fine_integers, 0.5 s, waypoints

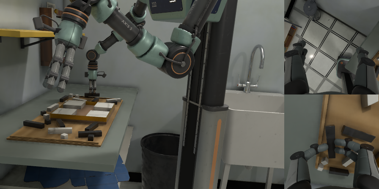R 213 -655 44, 1 0 -100, 20 98 0, 14, tips 0 -17 130, 12 14 131, -12 14 131. L 546 243 289, 36 16 -92, 3 -99 -16, 126, tips 0 75 145, 12 -74 147, -12 -74 147. Base. Camera 614 866 410, -43 -88 -22, -90 42 6
21276,-65505,4380,3186,31189,-37,1418,0,-1688,12967,1151,1441,13060,-1152,1439,13065,54576,24283,28932,-29298,9,-5446,12610,0,7514,14544,1152,-7408,14653,-1151,-7408,14653,0,0,0

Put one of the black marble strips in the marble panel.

22078,-63519,7710,8209,30298,59,0,0,-896,12578,1151,724,12760,-1152,723,12767,54539,24318,28942,-29299,9,-5444,12610,0,7516,14544,1151,-7410,14652,-1152,-7410,14652,-21,2,0
